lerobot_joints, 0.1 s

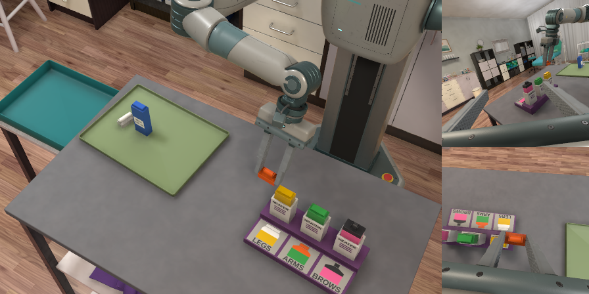R joints 99 17 -92 100 -103 89 88, 655 -10 202, 36 -4 -93, -9 -100 0, 46. L joints -4 33 47 123 -77 74 -43, 488 422 248, 75 -65 -7, -66 -74 -12, 128. Torso joints 683. Base. Camera 1344 289 1243, -53 -33 -78, -53 85 -1
{"right_j1.pos": 99.0, "right_j2.pos": 16.8, "right_j3.pos": -91.6, "right_j4.pos": 99.7, "right_j5.pos": -102.6, "right_j6.pos": 89.0, "right_j7.pos": 88.3, "right_grip.pos": 36, "left_j1.pos": -3.5, "left_j2.pos": 32.9, "left_j3.pos": 46.9, "left_j4.pos": 123.4, "left_j5.pos": -76.6, "left_j6.pos": 74.1, "left_j7.pos": -43.3, "left_grip.pos": 100, "t1.pos": 682.8, "forward.pos": 0.0, "left.pos": 0.0, "turn_left.pos": 0.0}

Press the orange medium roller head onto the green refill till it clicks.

{"right_j1.pos": 99.4, "right_j2.pos": 7.7, "right_j3.pos": -91.0, "right_j4.pos": 92.7, "right_j5.pos": -102.0, "right_j6.pos": 89.4, "right_j7.pos": 88.9, "right_grip.pos": 28, "left_j1.pos": -3.5, "left_j2.pos": 32.9, "left_j3.pos": 46.9, "left_j4.pos": 123.4, "left_j5.pos": -76.6, "left_j6.pos": 74.1, "left_j7.pos": -43.3, "left_grip.pos": 100, "t1.pos": 682.6, "forward.pos": 0.0, "left.pos": -0.1, "turn_left.pos": 0.0}
